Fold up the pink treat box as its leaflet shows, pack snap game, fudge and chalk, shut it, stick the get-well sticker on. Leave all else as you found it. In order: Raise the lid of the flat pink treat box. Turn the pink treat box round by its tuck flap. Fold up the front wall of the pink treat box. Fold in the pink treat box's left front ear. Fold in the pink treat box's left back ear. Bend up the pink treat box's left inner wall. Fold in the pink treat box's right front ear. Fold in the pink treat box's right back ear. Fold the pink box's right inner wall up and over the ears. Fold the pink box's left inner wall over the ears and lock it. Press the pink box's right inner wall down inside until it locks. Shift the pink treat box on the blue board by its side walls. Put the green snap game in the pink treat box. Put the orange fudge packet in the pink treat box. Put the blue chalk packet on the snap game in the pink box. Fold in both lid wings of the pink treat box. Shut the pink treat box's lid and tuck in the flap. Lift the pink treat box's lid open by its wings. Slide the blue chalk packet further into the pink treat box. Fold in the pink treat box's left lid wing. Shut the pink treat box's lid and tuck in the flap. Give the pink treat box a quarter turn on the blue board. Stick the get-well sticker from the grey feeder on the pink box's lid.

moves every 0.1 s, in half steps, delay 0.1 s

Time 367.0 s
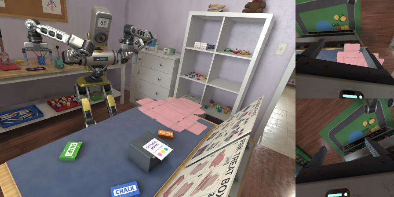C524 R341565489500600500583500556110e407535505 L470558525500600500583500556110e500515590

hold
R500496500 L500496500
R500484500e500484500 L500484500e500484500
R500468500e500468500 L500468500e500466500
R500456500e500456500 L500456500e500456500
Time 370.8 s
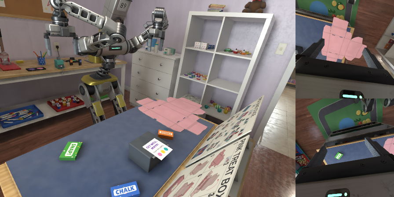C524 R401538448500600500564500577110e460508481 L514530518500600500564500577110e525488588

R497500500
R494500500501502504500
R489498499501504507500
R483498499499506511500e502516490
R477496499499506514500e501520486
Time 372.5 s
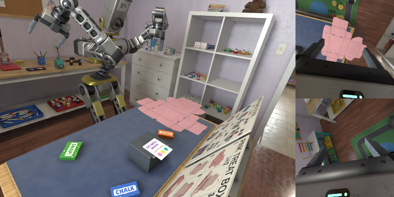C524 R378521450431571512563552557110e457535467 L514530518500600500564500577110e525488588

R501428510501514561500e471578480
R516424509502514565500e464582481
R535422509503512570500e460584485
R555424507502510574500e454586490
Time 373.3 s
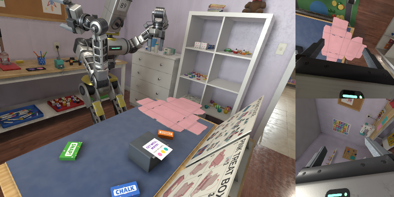C524 R398491453407475526493584553110e440570461 L514530518500600500564500577110e525488588

R678488510505500592500e422570506
R692516519506500591500e424558509
R694542533505500587500e430546509
R688564549503502581500e437534508
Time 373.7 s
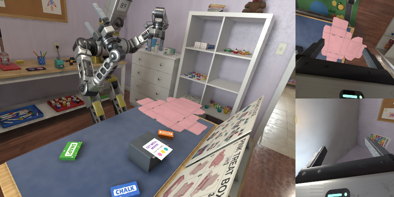C524 R437491456443421524442559556110e424585463 L514530518500600500564500577110e525488588

R678586564499506576500e445524504
R665602580493516570500e451514499
R650614596482530561500e461504492
R631618611468548545500e474492483
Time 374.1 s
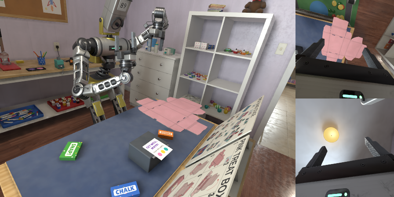C524 R474511471494404527424522561110e412591464 L514530518500600500564500577110e525488588

R604608611453562526500e487482477
R577590598442566507500e496474471
R558574583435564491500e503470470
R546564569432562478500e509466471
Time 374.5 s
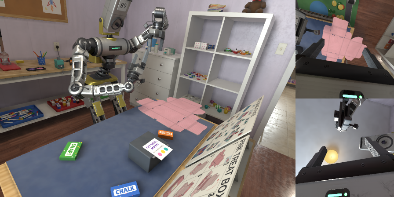C524 R496535495528422556456542580110e409587459 L514530518500600500564500577110e525488588

R539558556431558468500e512464471
R536558546428554462500e512464471
R531558537426548456500e510464472
R528560526428544452500e510462475
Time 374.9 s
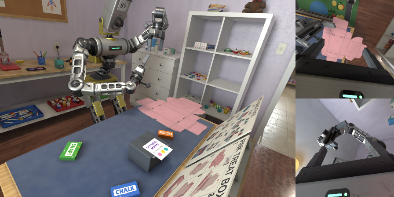C524 R504548505538449577503584554110e411580453 L514530518500600500564500577110e525488588

R526560517428538449500e508462476
R525560510426534448500e507464478
R524560500428528446500e505464479
R523560493428524446500e507464481
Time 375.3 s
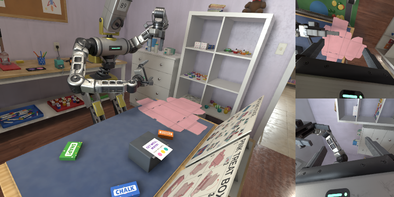C524 R509561507545478586546589499110e413572449 L514530518500600500564500577110e525488588

R519560485429520448500e505464482
R517556480431514447500e502466485
R517552474432508448500e504466486
R516550467432506451500e504468486
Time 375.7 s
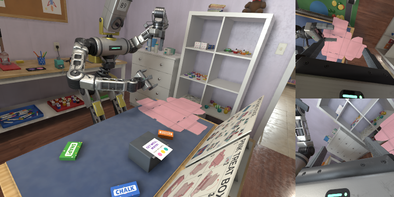C524 R513572504551501586570558458110e414566446 L514530518500600500564500577110e525488588

R513548464433504452500e498468486
R511542461436500455500e498472489
R511538458439496458500e499470490
R511534455440494460500e499470490
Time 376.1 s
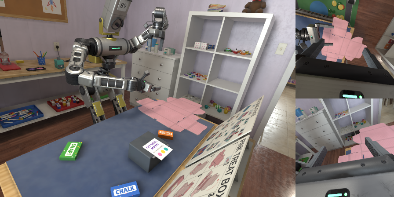C524 R516582496557523579580506441110e414560443 L514530518500600500564500577110e525488588

R508530455443494463500e498474491
R507528456445492466500e496476493
R505524458448490469500e499476493
R505520458452490473500e497480494
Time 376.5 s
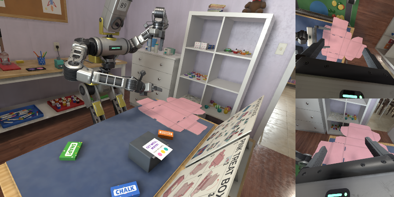C524 R518589485561540568578456456110e413553441 L514530518500600500564500577110e525488588

R504516459456490475500e497480494
R504514459459490478500e496482496
R502512463463490482500e499480496
R503510468467492484500e497484497
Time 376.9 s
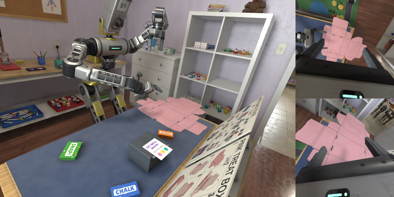C524 R518592477564549560572435476110e413550440 L514530518500600500564500577110e525488588

R502508472471492486500e497488497
R501506475475492487500e497488497
R500506479478494490500
R500502482482494492500
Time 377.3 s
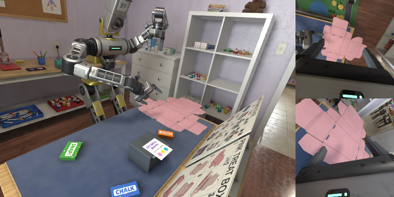C524 R519594471566554553566425495110e412547440 L514530518500600500564500577110e525488588

R499502487488496495500
R500502492492498497500
R502502496
hold
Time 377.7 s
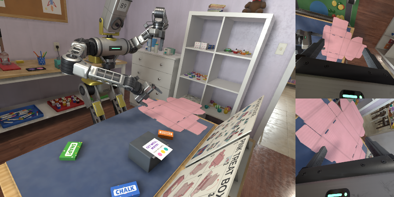C524 R519594469566556550563422504110e412546439 L514530518500600500564500577110e525488588

R500500500500500500500
hold
hold
R519538515 L475540472487494533500
R534570526500500500460 L451576445475486565483
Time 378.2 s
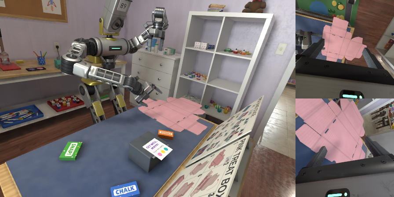C524 R519594469567556549562422504110e412546439 L513530517498600499563502577110e525488588

R528558523500500500460 L452582441474476579500e559588509
R509518508499500499460 L458562449476470578476
R500498500499500499460 L472546460480462577500
R499500499500500500460 L493540468483456577485
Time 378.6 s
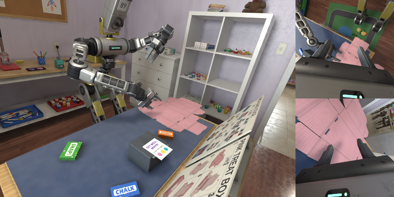C524 R523604473567556550562422504038e418552442 L503547505443578473528549583078e538510592

R500500500501500501462 L514538477487450573500
L529536487492448569484
L547538496496446568500e506580570
L562544506502442565485e497572575
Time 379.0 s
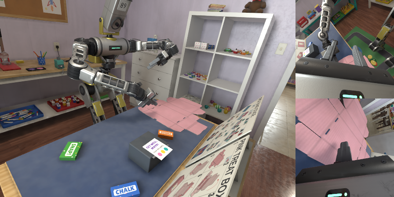C524 R523604473566556550563422504000e418552442 L507554502428544447475555580047e542525601

L577554520506440561500e487564584
L583562533508438557484e478556587
L591572548511436554500e470548589
R500500500 L594576561514436552491e464534586
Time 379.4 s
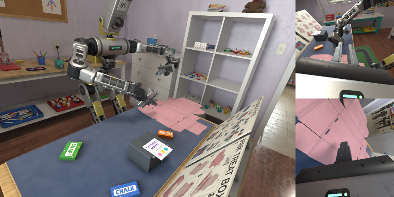C524 R523604473566556550563422504000e418552442 L524566507445518418423528557016e540539618

L592580576517438546500e460518581
L587582586519440542495
L580580595521442538500
L572578602521444532500
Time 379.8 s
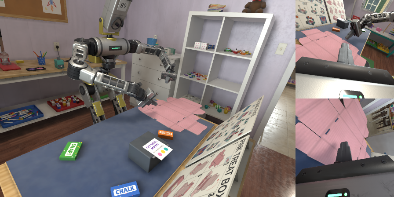C524 R523604473566556550563422504000e418553442 L544584524482517403402492517000e531544636

L565574608523446528500
L560572612524446527500
L550574595521452524500
L541576570519462518500
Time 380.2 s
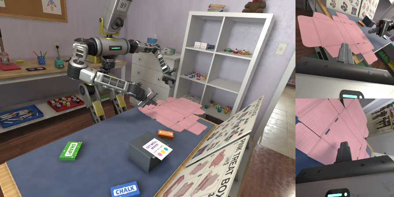C524 R523604473566556550563422504000e418552442 L557600547516533407408472474000e522541649

L523550538512478511500
L508518512
hold
hold
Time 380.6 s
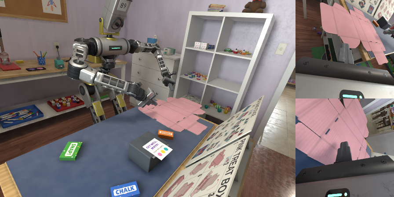C524 R523604473566556550563422504000e418552442 L562608554526541412414468460000e520540651

hold
hold
L499498499
hold
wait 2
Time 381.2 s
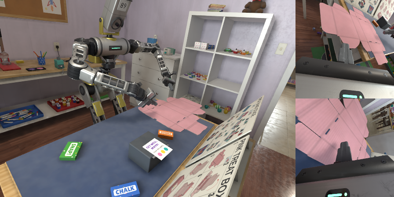C524 R523604473566556550563422504000e418552442 L561608554526541412414468460000e520540651

R512534505 L502532496482500495500
R523564511 L503566495462500488500
R529574517 L509584498454498485500e538590434
R526556514 L507576493455498486500
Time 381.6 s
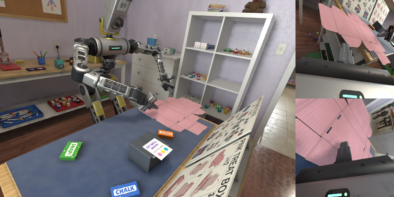C524 R527614475566556550563422504000e423560446 L562619553528519406412466467000e525551643

R515532508 L510552472467498490500
L516532448479500495500
R500514503 L526510424489500497500
L528498411
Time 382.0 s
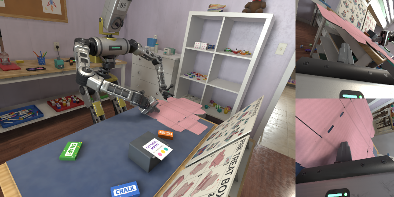C524 R529617476567555550562422504000e425562448 L565627545528500404410466473000e528565632

L522486413
L514478426e515500468
L500468449e512486489
R500512503 L488458468
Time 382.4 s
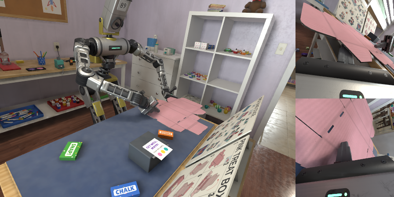C524 R529617476567555550562421504000e425562448 L568623528529499404410466473000e530569622

L481454476
L479454473
L476458468
L475462466
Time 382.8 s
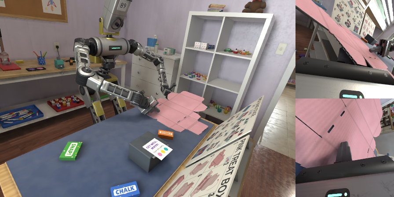C524 R529617475567555550562421504000e425562448 L564613522529500404410466473000e531564625

L476470465
L476476468e493512504
L476478468e475538511
L476480470504502502500e458558519
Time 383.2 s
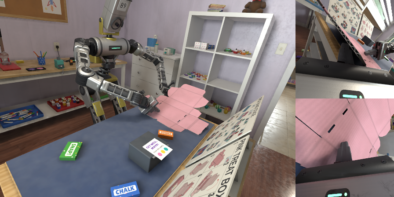C524 R529616475567555550562421504000e425562448 L559607516529500404410466473000e531565626

L480482475507502502500e452560519
L481482476507502502500e453558510
L476480470514504504500e449562500
L469476466521506505500e445568487
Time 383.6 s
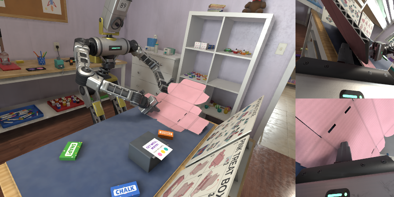C524 R529616475567555550561421504000e424562447 L555603511528505404410466472000e521577629

L467478463526508509500e456560472
L464488460531508510500e481540461
L461490457534508508500e510516454
L460496455535510509500e530498449
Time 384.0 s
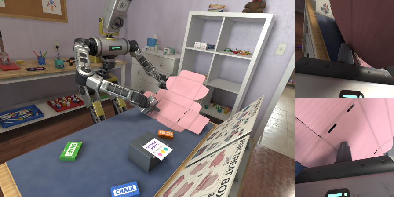C524 R529615475568555550561421504000e424562447 L548598504523525406411467469000e513589625

L459504454536508511500e539490441
L457512452538506509500e541486431
L456520451538504509500e531492424
L455536446536504511500
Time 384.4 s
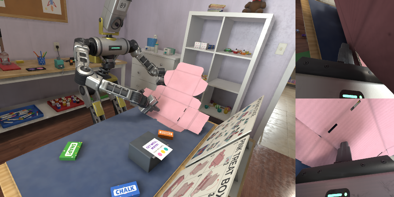C524 R529615475568555550561421504000e424561447 L541596497519549415411472464000e520587614

L454554442533504510500
R508534515 L452570441531504510500
R504508496501500501500 L505508493501500501510
L514504501492498497505
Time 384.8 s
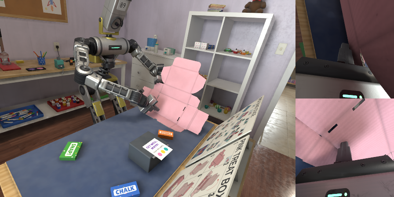C524 R528614474568554550561421503000e423561447 L536596493514565425412473460001e524584601

hold
hold
R502508509 L503508495
L510510502492498494500
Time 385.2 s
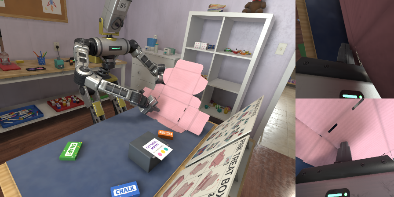C524 R529614472568554549561421503000e423561446 L538595494515562423412472461000e525584604

L527516519469498490500
R501508510 L542520535451496487500
L550522547446492484500e459504595
L551520551447488483500e467494577
